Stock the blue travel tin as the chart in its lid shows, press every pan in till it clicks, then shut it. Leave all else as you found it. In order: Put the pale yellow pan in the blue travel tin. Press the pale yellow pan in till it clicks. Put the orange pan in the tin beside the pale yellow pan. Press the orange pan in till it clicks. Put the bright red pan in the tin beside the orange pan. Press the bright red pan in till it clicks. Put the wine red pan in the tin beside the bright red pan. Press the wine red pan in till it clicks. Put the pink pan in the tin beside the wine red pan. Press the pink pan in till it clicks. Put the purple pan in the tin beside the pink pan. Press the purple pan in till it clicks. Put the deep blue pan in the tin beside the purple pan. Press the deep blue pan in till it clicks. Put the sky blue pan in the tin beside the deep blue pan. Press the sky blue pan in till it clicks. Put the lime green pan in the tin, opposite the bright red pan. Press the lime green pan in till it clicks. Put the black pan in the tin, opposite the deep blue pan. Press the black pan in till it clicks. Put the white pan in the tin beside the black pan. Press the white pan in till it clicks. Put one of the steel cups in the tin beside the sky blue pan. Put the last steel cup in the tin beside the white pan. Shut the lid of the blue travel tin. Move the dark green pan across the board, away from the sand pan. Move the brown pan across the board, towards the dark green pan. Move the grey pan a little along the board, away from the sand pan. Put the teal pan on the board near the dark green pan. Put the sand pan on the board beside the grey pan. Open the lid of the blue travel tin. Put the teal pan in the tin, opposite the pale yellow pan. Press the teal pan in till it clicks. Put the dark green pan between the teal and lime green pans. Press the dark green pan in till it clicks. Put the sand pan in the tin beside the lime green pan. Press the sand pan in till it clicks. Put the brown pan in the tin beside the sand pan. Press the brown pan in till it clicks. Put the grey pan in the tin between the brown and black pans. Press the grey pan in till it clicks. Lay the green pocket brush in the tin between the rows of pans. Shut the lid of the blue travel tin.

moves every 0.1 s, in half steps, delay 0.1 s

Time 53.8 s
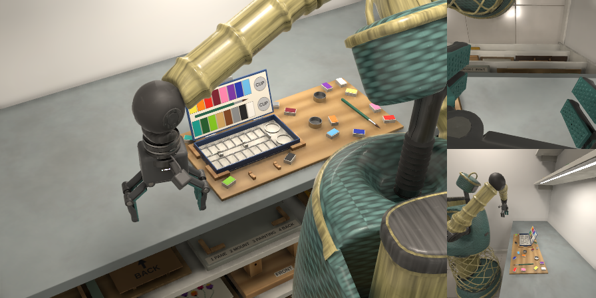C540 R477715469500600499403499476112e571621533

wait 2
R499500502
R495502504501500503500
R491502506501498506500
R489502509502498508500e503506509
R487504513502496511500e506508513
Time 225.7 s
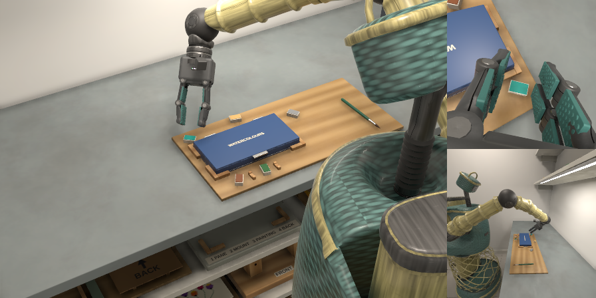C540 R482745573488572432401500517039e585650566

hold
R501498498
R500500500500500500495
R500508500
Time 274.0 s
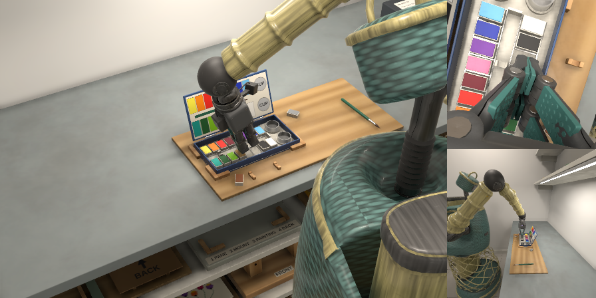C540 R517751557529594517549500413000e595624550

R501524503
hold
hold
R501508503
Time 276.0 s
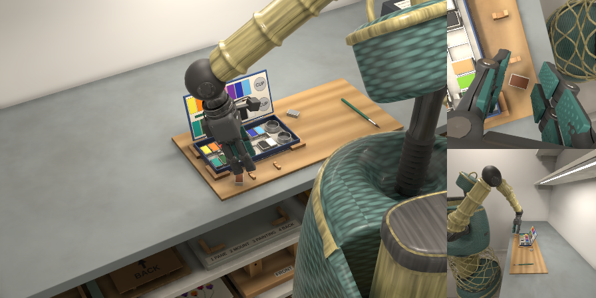C540 R514745534534594498494500400038e587616539

hold
hold
hold
R502514501
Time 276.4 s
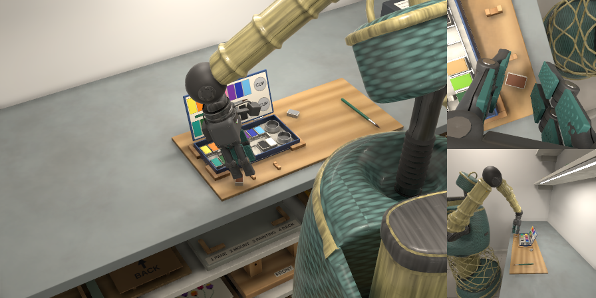C540 R514746534534594498494500400038e587616539

R502528501500498500500
R500532500
R500526500
R500516500
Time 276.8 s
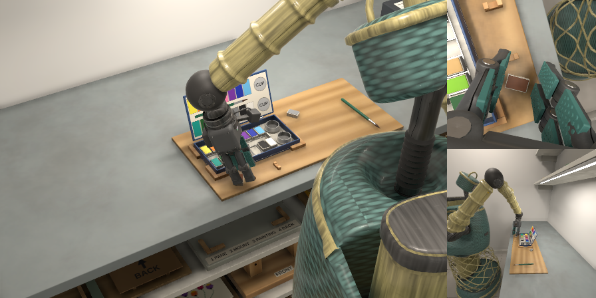C540 R514752534534594498494500400038e584619540

R500508500
hold
hold
R500500500500500500482
hold
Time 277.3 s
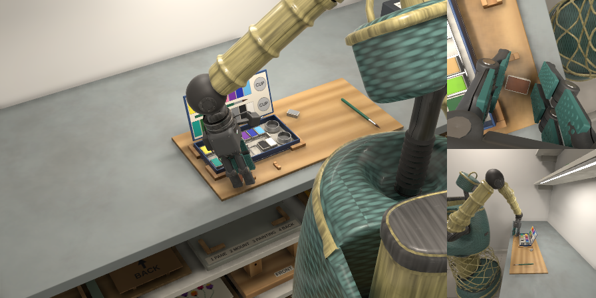C540 R514753534534594498494500400038e584619540

hold
hold
hold
hold
R500492500
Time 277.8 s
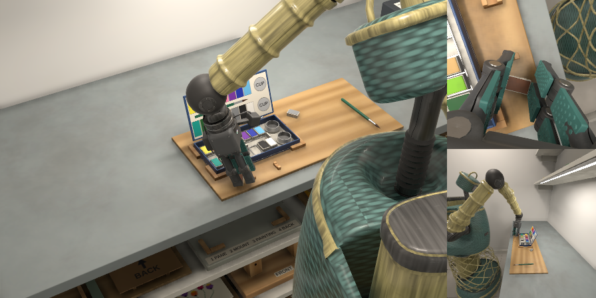C540 R514753534534594498495500400029e584619540

R500484500
R500472500
R502462501e521488497
R503460509501494498500
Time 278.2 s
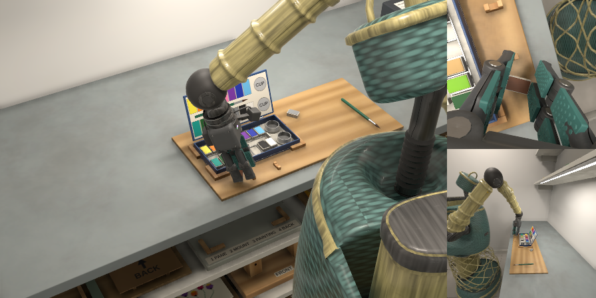C540 R514747534534594498494500400029e587617539

R504468519500486500500
R506478530498482499500
R508486539498478499500
R509494544501472498500
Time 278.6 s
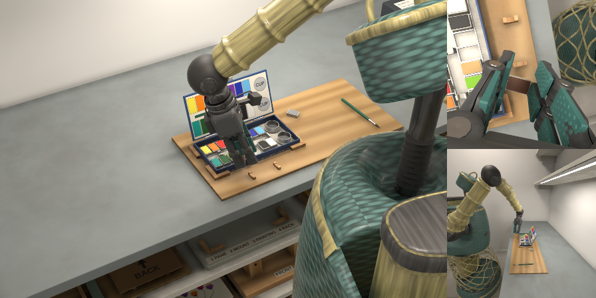C540 R516742542534594503510499401029e592616541

R510496547503466499500e521508519
R510498550502464501500
R510502550500464500500
R510506547500468500500
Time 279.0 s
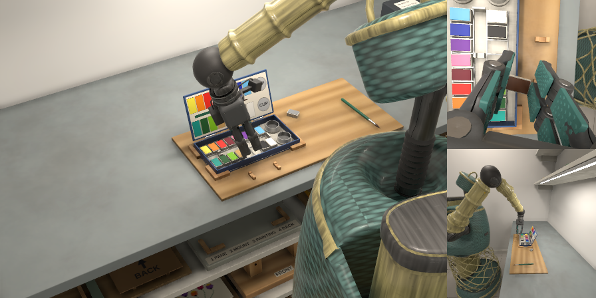C540 R518742551532594511533500406029e596618545

R507510543500472500500
R508516534500478500500
R505522525500486500500
R502516511503492499500
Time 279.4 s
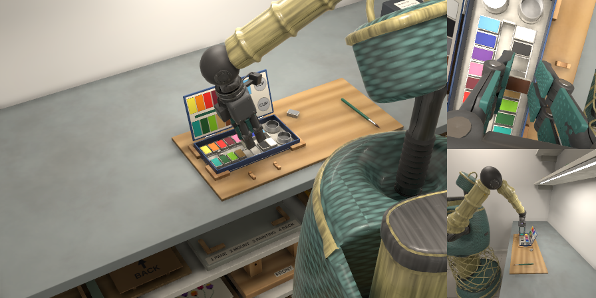C540 R519745559530594516548499412029e599621549

hold
R500498500500500500500
hold
hold
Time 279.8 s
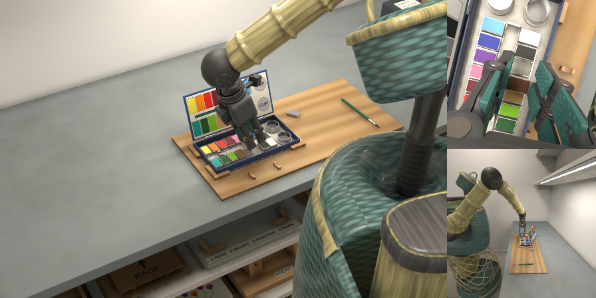C540 R519746559530594517549500413029e599621549

R499510497e498508506
R501520496e494512508
R501524498e491510506
R500518500e492506504
